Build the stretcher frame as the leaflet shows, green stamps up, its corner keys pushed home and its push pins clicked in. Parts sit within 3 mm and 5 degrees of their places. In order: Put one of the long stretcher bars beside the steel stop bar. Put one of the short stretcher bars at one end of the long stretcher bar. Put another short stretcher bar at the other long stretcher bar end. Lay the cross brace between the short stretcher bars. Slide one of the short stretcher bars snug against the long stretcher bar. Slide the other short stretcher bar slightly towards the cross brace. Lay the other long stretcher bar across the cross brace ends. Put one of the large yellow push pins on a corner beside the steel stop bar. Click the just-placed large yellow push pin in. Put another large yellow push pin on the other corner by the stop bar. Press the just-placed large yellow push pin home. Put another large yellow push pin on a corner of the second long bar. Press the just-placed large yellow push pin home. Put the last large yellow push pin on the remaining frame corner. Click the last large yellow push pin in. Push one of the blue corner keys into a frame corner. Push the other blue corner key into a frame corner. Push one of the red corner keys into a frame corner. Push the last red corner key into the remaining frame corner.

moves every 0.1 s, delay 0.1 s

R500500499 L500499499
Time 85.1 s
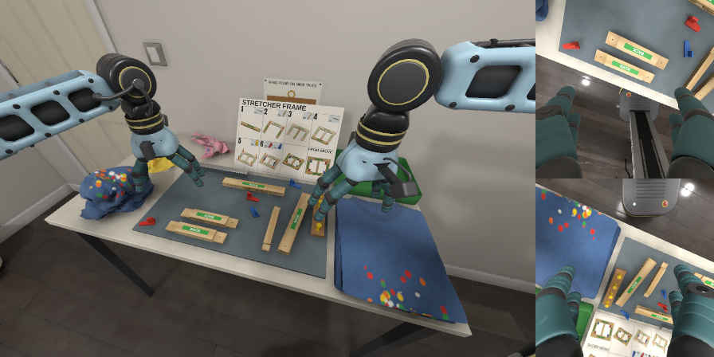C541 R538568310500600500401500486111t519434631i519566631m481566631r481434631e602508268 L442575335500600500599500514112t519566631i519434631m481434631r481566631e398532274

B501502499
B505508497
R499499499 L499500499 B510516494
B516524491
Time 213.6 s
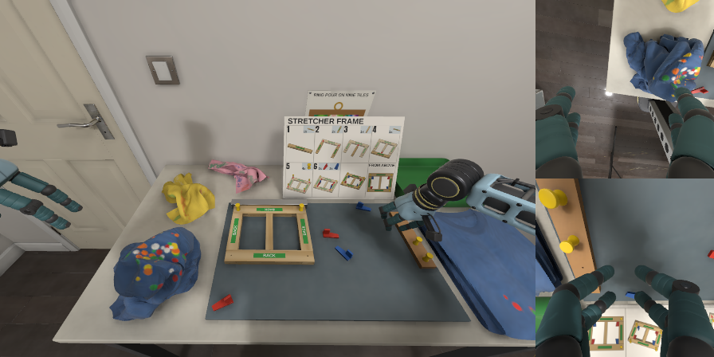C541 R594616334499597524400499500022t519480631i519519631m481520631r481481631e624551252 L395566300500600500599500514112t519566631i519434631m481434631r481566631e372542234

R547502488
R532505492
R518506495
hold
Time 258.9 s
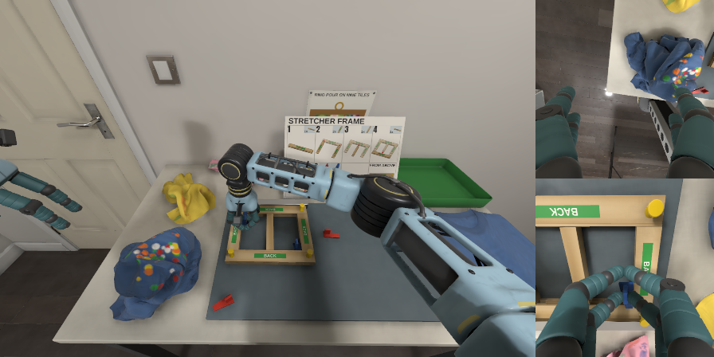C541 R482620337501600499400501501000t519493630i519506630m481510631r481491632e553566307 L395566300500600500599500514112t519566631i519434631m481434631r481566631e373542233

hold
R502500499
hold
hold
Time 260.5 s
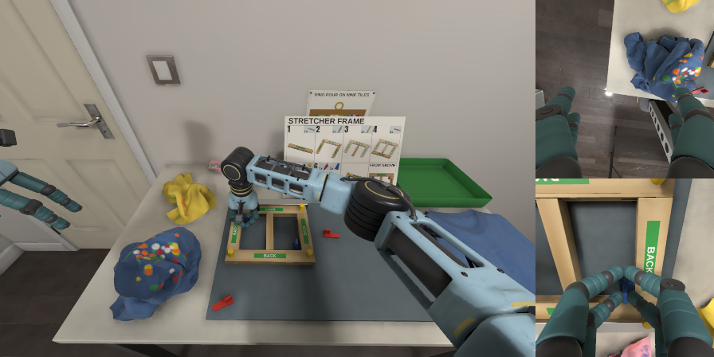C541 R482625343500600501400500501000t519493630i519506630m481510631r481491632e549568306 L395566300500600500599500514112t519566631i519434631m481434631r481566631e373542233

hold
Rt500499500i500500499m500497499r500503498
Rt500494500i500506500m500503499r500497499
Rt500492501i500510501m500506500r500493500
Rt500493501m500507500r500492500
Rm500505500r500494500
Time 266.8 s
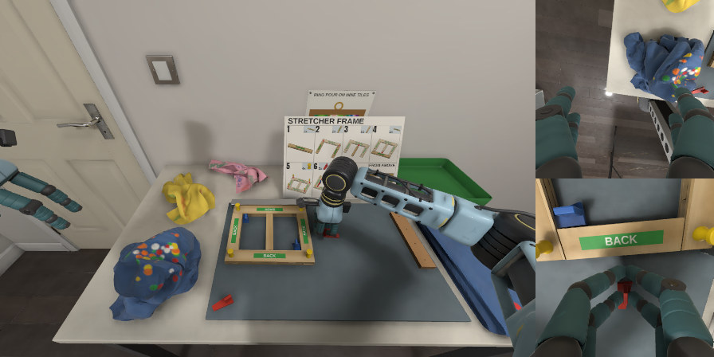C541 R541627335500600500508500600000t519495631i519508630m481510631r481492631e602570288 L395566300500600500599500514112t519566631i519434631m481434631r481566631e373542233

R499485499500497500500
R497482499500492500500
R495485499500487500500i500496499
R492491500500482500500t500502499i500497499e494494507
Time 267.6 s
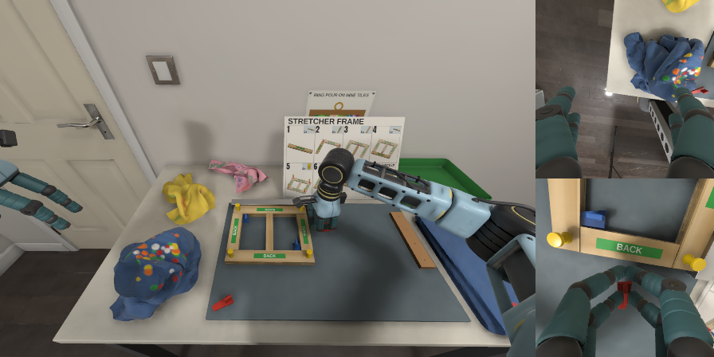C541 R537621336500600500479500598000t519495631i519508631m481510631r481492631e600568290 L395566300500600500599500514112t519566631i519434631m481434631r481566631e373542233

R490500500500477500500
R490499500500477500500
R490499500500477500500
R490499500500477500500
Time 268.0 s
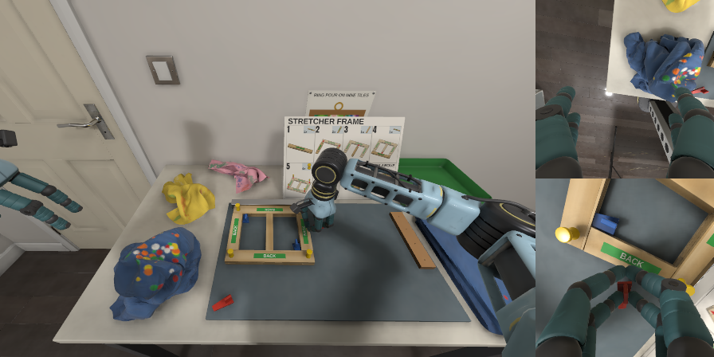C541 R534621336500600499454500589000t519495631i519508631m481510631r481492631e597569292 L395566300500600500599500514112t519566631i519434631m481434631r481566631e373542233

R490500500500477500500
R490500499501476500500
R491500499501476500500
R490499499500477500500
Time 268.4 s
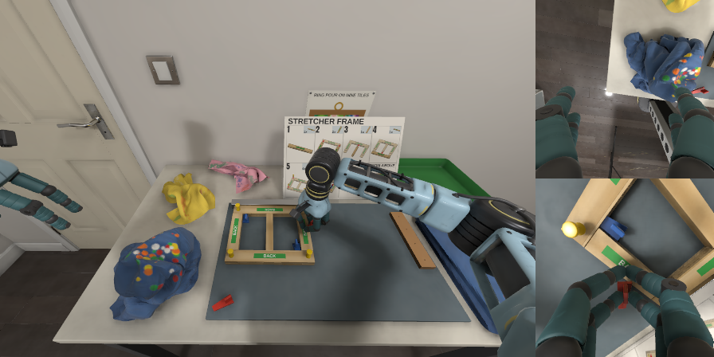C541 R530621336500600500431500573000t519495631i519508631m481510631r481492631e595569294 L395566300500600500599500514112t519566631i519434631m481434631r481566631e373542233

R490499500500477500500
R490499500500477500500
R490500500500477501500
R490500500500477501500
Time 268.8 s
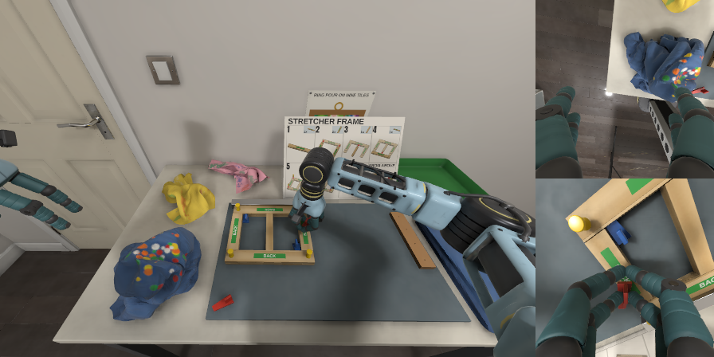C541 R527621336500600500414500552000t519495631i519508631m481510631r481492631e592569296 L395566300500600500599500514112t519566631i519434631m481434631r481566631e373542233

R490499500500477500500
R490499500500476500500e490496507
R490499500500477500500
R491500499500478500500
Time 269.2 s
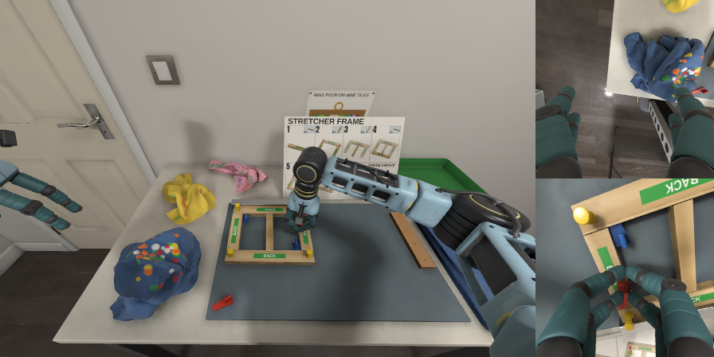C541 R523621337500600499404500527000t519495631i519508631m481510631r481492631e590568298 L395566300500600500599500514112t519566631i519434631m481434631r481566631e373542233

R492499499501480500500
R494500499500484500500
R496500499500489500500
R498500499500494500500
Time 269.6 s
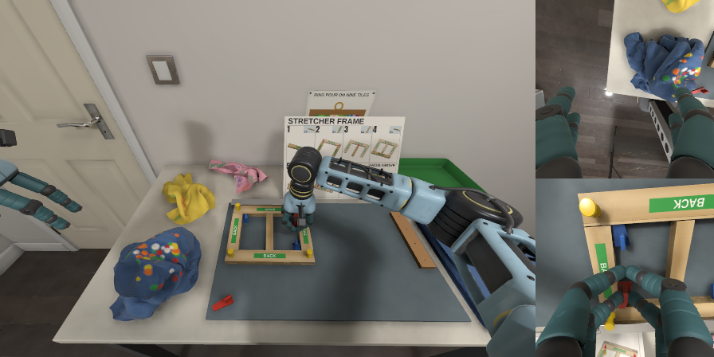C541 R520621337500600499400500505000t519495631i519508631m481510631r481492631e587568299 L395566300500600500599500514112t519566631i519434631m481434631r481566631e373542233

hold
hold
hold
R501504500500499501500
R502509501499499501500
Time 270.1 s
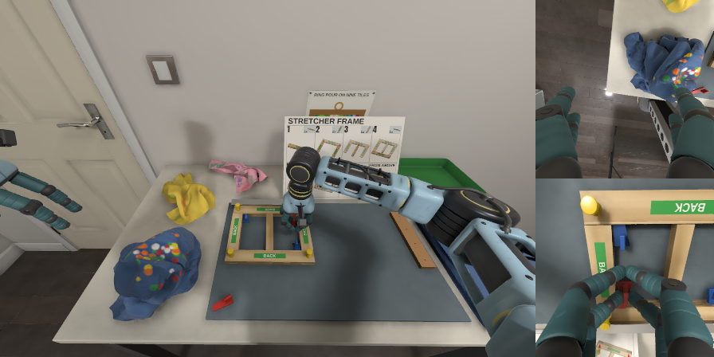C541 R520621337500600500400500501000t519495631i519508631m481510631r481492631e587568299 L395566300500600500599500514112t519566631i519434631m481434631r481566631e373542233

R503511504
R503510507
R503506511
R502502513
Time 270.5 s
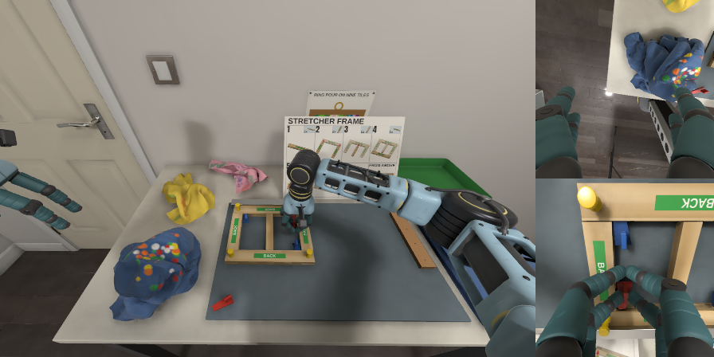C541 R520624338500600498400500500000t519495631i519508631m481510631r481492631e586569299 L395566300500600500599500514112t519566631i519434631m481434631r481566631e373542233

R502500513
R501499511
hold
hold
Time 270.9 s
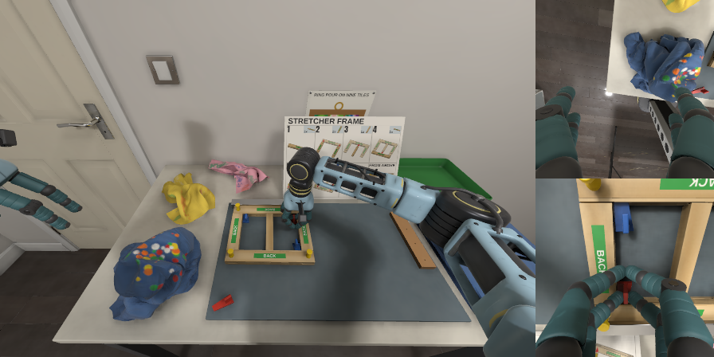C541 R521625342500600498400500500000t519495631i519508631m481510631r481492631e585569300 L395566300500600500599500514112t519566631i519434631m481434631r481566631e373542233

R501500500
hold
hold
hold
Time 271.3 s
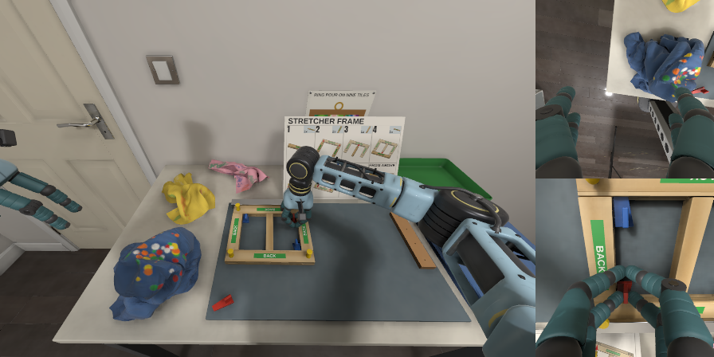C541 R521625343500600499400500500000t519495631i519508631m481510631r481492631e584569300 L395566300500600500599500514112t519566631i519434631m481434631r481566631e373542233

Rt500501499
Rt500498499i500500499m500497498r500502498
Rt500493500i500505500m500502499r500496499
Rt500490501i500509501m500506500r500492500
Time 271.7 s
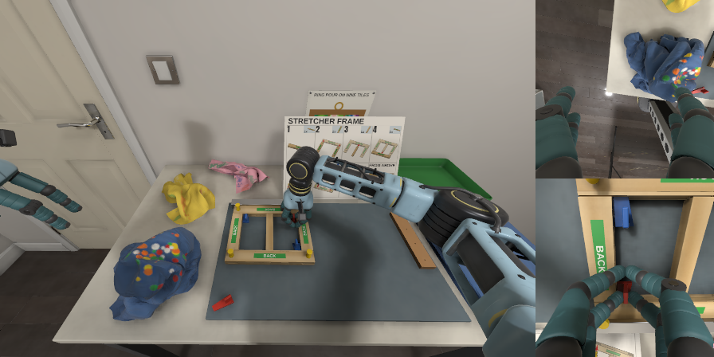C541 R521625343500600499400500500000t519494630i519508630m481510631r481492631e584569300 L395566300500600500599500514112t519566631i519434631m481434631r481566631e373542233

Ri500508501m500506500r500492500
Rr500495500
Rr500498500
hold
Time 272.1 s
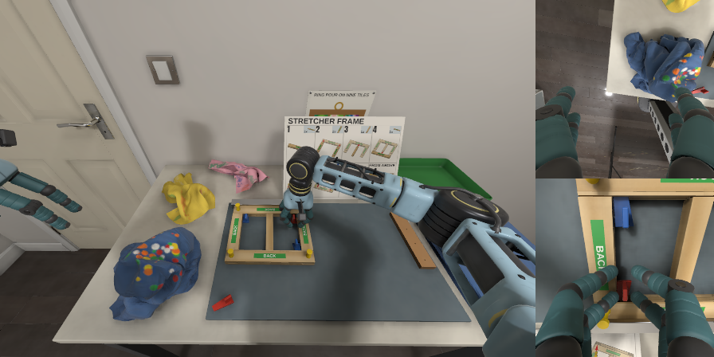C541 R521625343500600499400500500015t519484631i519516631m481516631r481484631e584569300 L395566300500600500599500514112t519566631i519434631m481434631r481566631e373542233

R501498499
R500492498
R498485495500502500500
R490483486500507500500
R482485476500513500500t500499500i500501500m500501500r500499500
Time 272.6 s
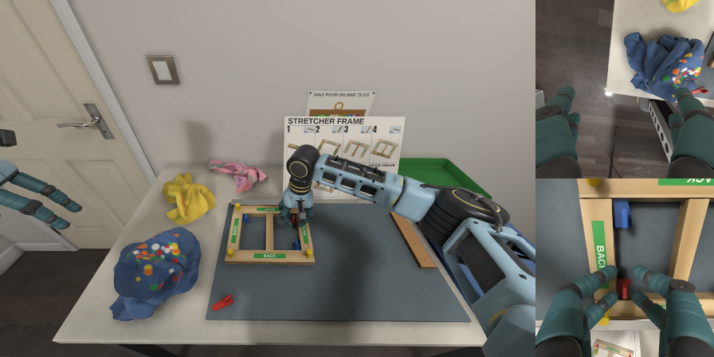C541 R521623343500600499400500501016t519484631i519517631m481517631r481484631e584568300 L395566300500600500599500514112t519566631i519434631m481434631r481566631e373542233

R474490466500518500500
R470495460500521500500t500499500
R467498456500522500500e486505504
R467499455500523500500e483505505
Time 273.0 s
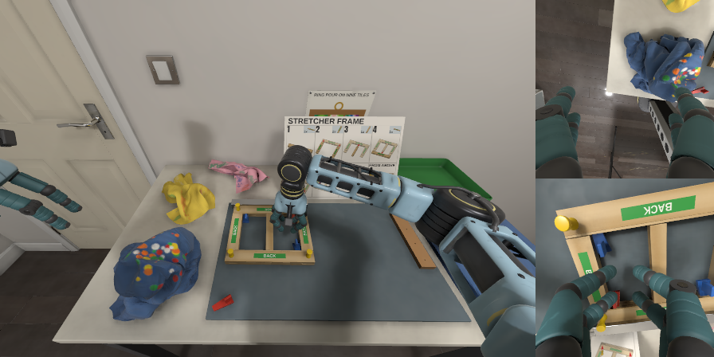C541 R513619333500600499402500519018t519483631i519517631m481517631r481483631e582569301 L395566300500600500599500514112t519566631i519434631m481434631r481566631e373542233

R466499455500524501500
R467500456500524501500
R467500456500524501500
R467500456500523500500
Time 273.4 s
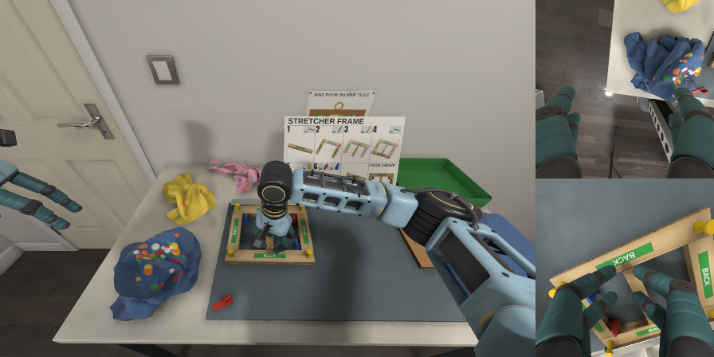C541 R501619319500600500410500544018t519483631i519517631m481517631r481483631e576571303 L395566300500600500599500514112t519566631i519434631m481434631r481566631e373542233

R466500455499523500500
R466499455499523500500
R468499457500523501500
R470499459500522501500
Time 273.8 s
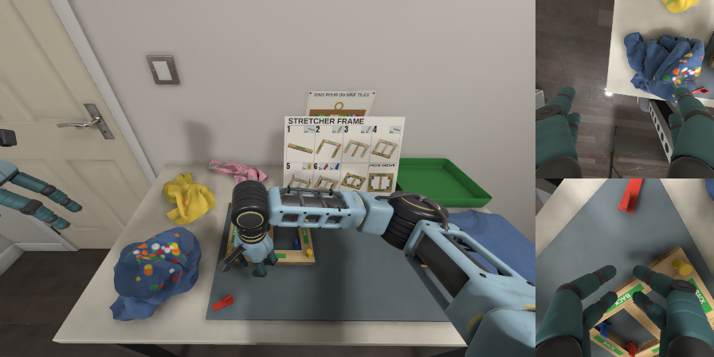C541 R490619304500600500425500567018t519483631i519517631m481517631r481483631e565574304 L395566300500600500599500514112t519566631i519434631m481434631r481566631e373542233

R475500465500518501500e471500501
R481499474500514500500e477492503
R489499484e487491503
Re494494502
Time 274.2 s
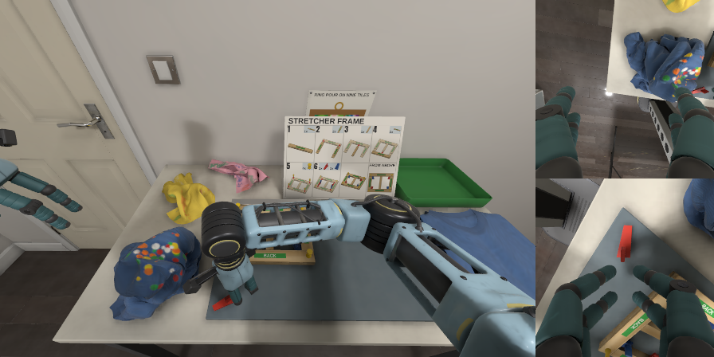C541 R481619292500600501442499581018t519483631i519517631m481517631r481483631e555575304 L395566300500600500599500514112t519566631i519434631m481434631r481566631e373542234

hold
R501500499
hold
hold
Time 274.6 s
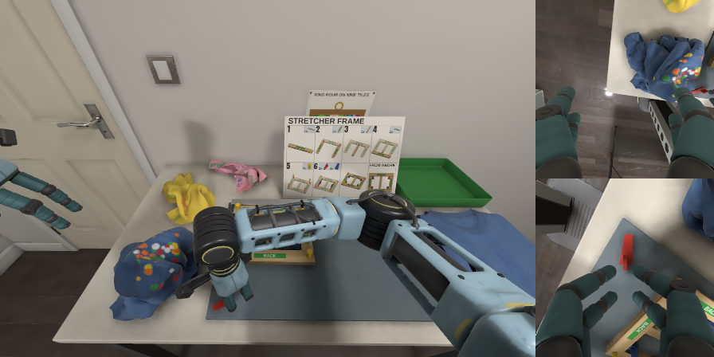C541 R479619290500600500445500583018t519483631i519517631m481517631r481483631e553574305 L395566300500600500599500514112t519566631i519434631m481434631r481566631e373542234

hold
hold
hold
R502500500
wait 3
R501508499500500501500
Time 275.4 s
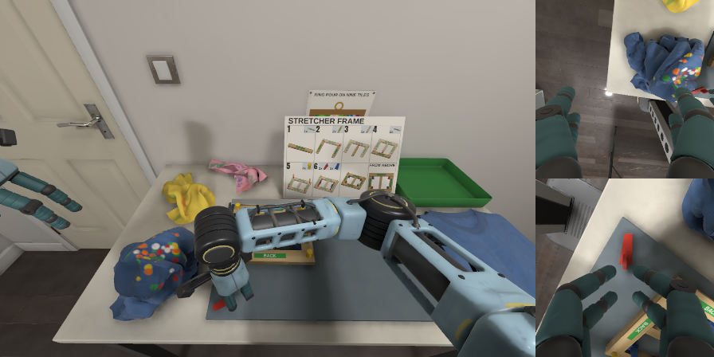C541 R479619291500600500445500583018t519483631i519517631m481517631r481483631e554574305 L395566300500600500599500514112t519566631i519434631m481434631r481566631e373542234

R502516500
R502521500
R502520500
R502513500
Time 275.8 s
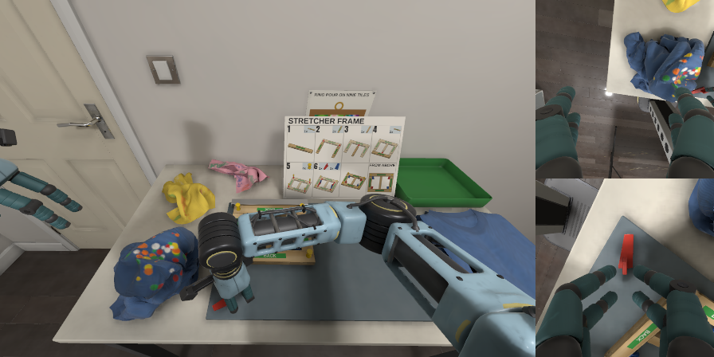C541 R479624291499600500444500583018t519483631i519517631m481517631r481483631e555576304 L395566300500600500599500514112t519566631i519434631m481434631r481566631e373542234

hold
R501502499
Rt500505500i500495500m500495500r500505500
hold
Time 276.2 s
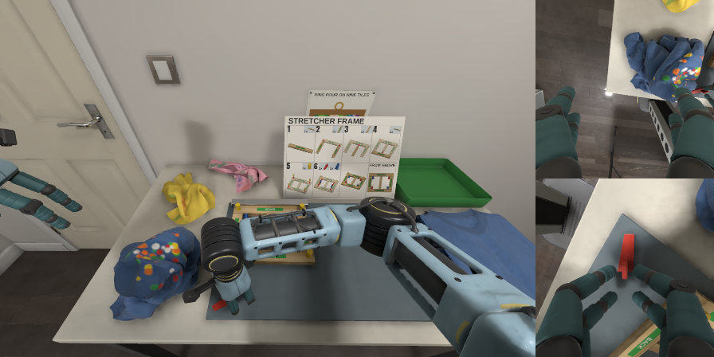C541 R480627291499600500445499583018t519483631i519517631m481517631r481483631e555577304 L395566300500600500599500514112t519566631i519434631m481434631r481566631e373542234

Rt500505500i500495500r500505500
Rt500505500i500494500m500495500r500505500
Rt500505500i500495500m500495500r500505500
Rt500505500i500494500m500495500r500505500
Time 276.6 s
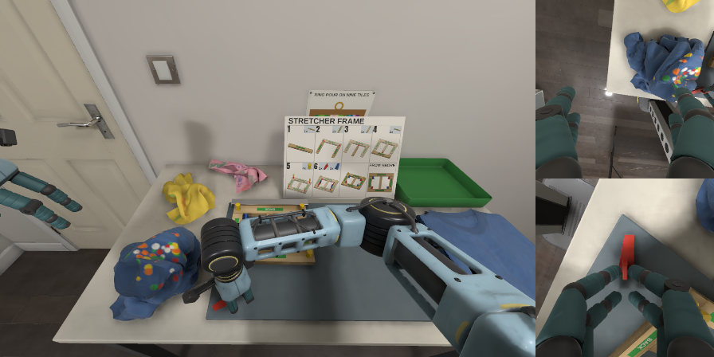C541 R480627291499600500445499583005t519490631i519511631m481511631r481489631e555577304 L395566300500600500599500514112t519566631i519434631m481434631r481566631e373542234

Rt500501500i500499500m500495500r500505500
Rm500495500r500505500
Rt500505498i500492497m500496498r500504498
Rt500512495i500483492m500488493r500513493
Rt500517492i500475487m500480488r500520488
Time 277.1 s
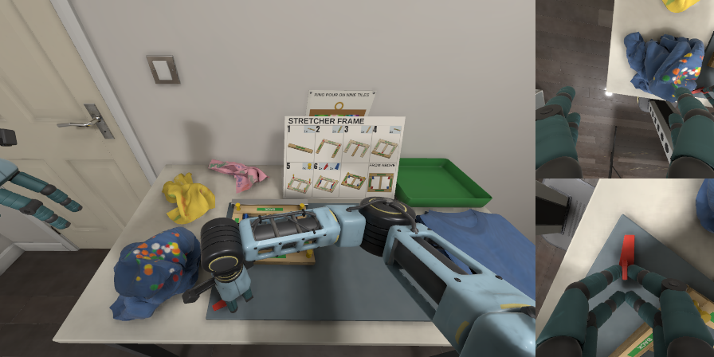C541 R480627291499600500445499583002t519491632i519509632m481507631r481494631e555577304 L395566300500600500599500514112t519566631i519434631m481434631r481566631e373542234

Rt500517491i500474485m500479487r500521487
hold
hold
R501490500
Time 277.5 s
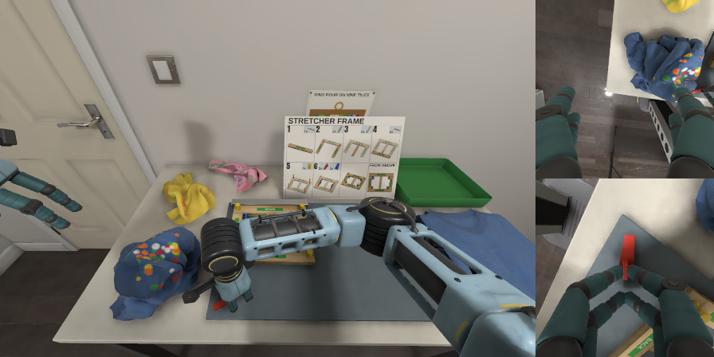C541 R480627291499600500445499583000t519493631i519509632m481505630r481495630e555577304 L395566300500600500599500514112t519566631i519434631m481434631r481566631e373542234

R501479501
R501470505500497500500
R502467511500492500500
R502472521500486500500
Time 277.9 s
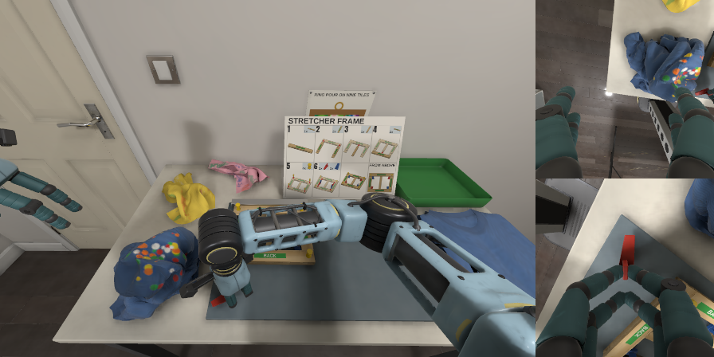C541 R480620292499600500443499582000t519493631i519509632m481505630r481495630e555575304 L395566300500600500599500514112t519566631i519434631m481434631r481566631e373542234

R503480530500481500500
R503489536500478500500
R503494538500476500500
R503497538501476500500
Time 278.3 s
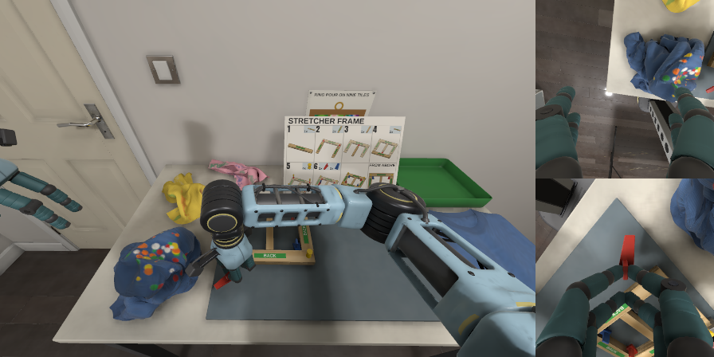C541 R480614302499600500427500568000t519493631i519509632m481505630r481495630e556570306 L395566300500600500599500514112t519566631i519434631m481434631r481566631e373542233

R504499538501475500500
R504499538501475500500
R504499539501475500500
R503500539501475500500
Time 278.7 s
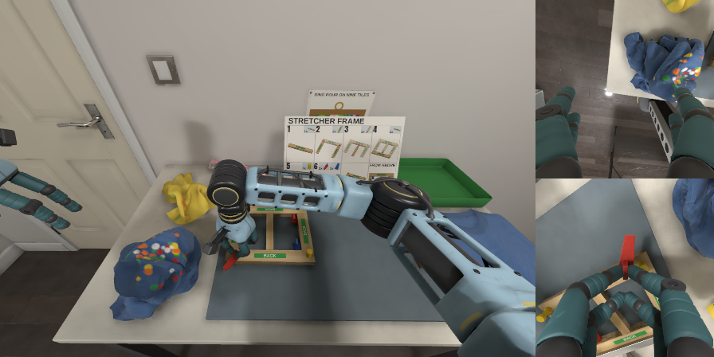C541 R481613315500600499410500545000t519493631i519509632m481505630r481495630e557567307 L395566300500600500599500514112t519566631i519434631m481434631r481566631e373542233

R503500538501475500500
R503501537501476500500
R503502535500477500500e493491501
R503507530500481501500
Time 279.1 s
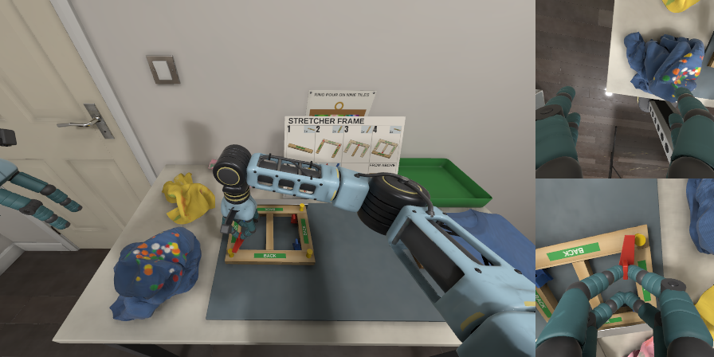C541 R482614328500600499402500518000t519493631i519509632m481505630r481495630e556565307 L395566300500600500599500514112t519566631i519434631m481434631r481566631e373542233

R503511522501486501500
R502517513501491500500
R502519505
R501514501
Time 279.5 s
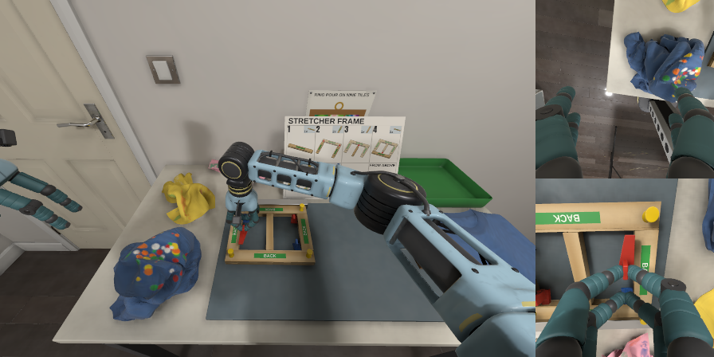C541 R482618335500600499400500502000t519493631i519509632m481505630r481495630e554564307 L395566300500600500599500514112t519566631i519434631m481434631r481566631e373542233

R501508499
hold
hold
hold
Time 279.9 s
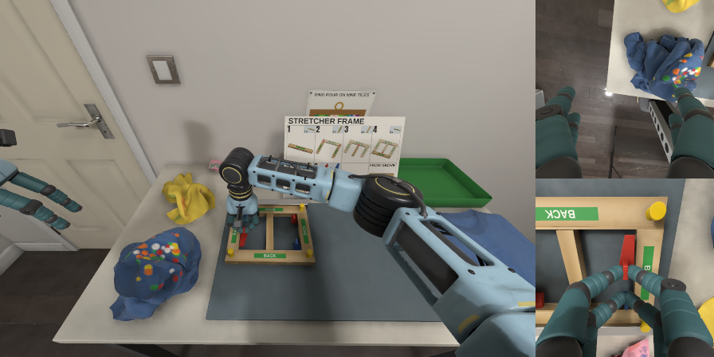C541 R482621336500600499400500501000t519493631i519509632m481505630r481495630e553566307 L395566300500600500599500514112t519566631i519434631m481434631r481566631e373542233

hold
R501504499500500501500
R500509498499500502500
R500512495
R500511492
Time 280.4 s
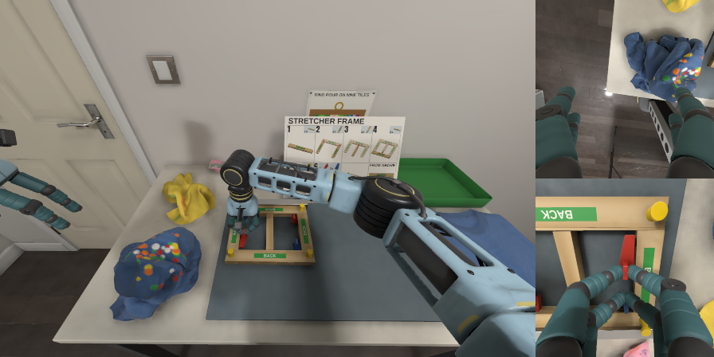C541 R482623335499600499400499501000t519493631i519509632m481505630r481495630e554567307 L395566300500600500599500514112t519566631i519434631m481434631r481566631e373542233

R500507488
R500503486
R500500486
R500499488
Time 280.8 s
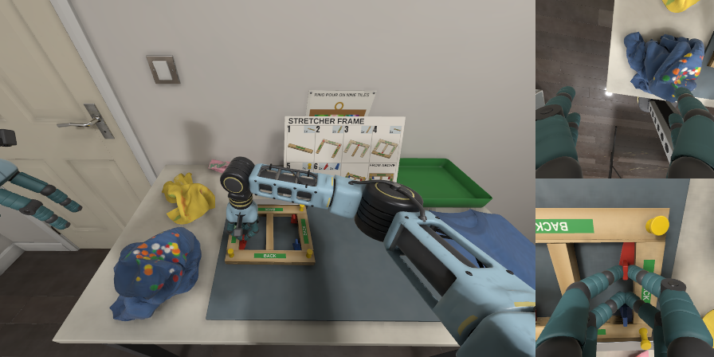C541 R482625332498600499400498501000t519493631i519509632m481505630r481495630e555569306 L395566300500600500599500514112t519566631i519434631m481434631r481566631e373542233

R500499492
hold
hold
hold
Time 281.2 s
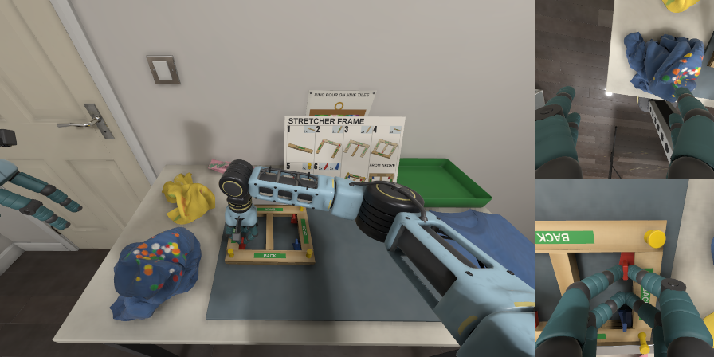C541 R481625329498600499400498501000t519493631i519509632m481505630r481495630e555569306 L395566300500600500599500514112t519566631i519434631m481434631r481566631e373542233

Rt500512494i500480489m500484491r500516491
Rt500504498i500493497m500495497r500506497
Rt500499500i500501500m500501500r500499500
Rt500497500i500503500m500503500r500497500
Rt500495500i500505500m500504500r500495500
Rt500492499i500507499m500507500r500492500
Rt500494500m500507501r500492501
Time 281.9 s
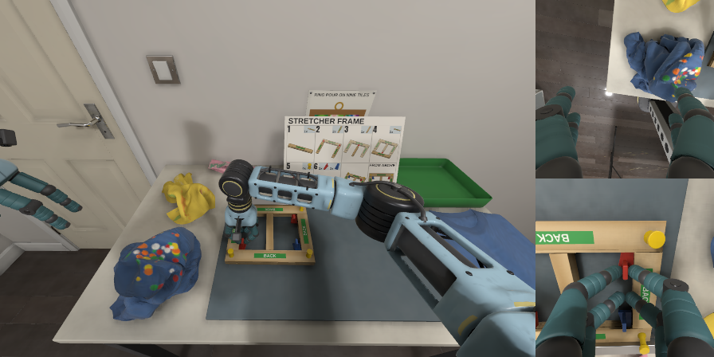C541 R481625329498600499400498501007t519489631i519512632m481509630r481492630e555569306 L395566300500600500599500514112t519566631i519434631m481434631r481566631e373542233

Ri500503500
R501498499m500503501
R501491499r500498500
R502481499i500499500
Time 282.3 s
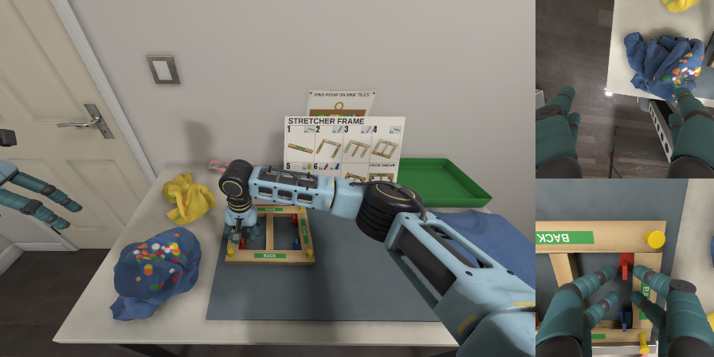C541 R481625329498600499400498501018t519483631i519517631m481515631r481485631e555569306 L395566300500600500599500514112t519566631i519434631m481434631r481566631e373542233

R507466498m500501500
R514455498
R529453497e526479503
R543458497
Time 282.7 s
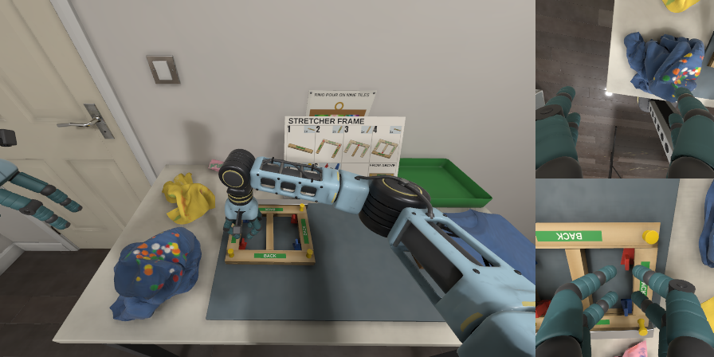C541 R483616329498600499400498501017t519483631i519517631m481516631r481483631e557566307 L395566300500600500599500514112t519566631i519434631m481434631r481566631e373542233

R555468496
R562477496
R566484496
R567488495
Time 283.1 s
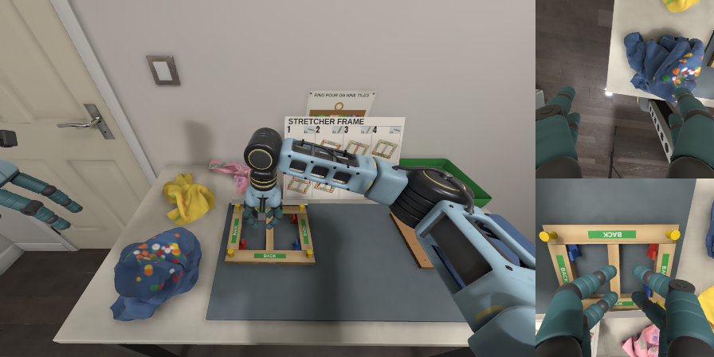C541 R499604328497600499400497501017t519483631i519517631m481516631r481483631e572561306 L395566300500600500599500514112t519566631i519434631m481434631r481566631e373542233

R568491495
R568493494
R569494495
R569494495e550492464
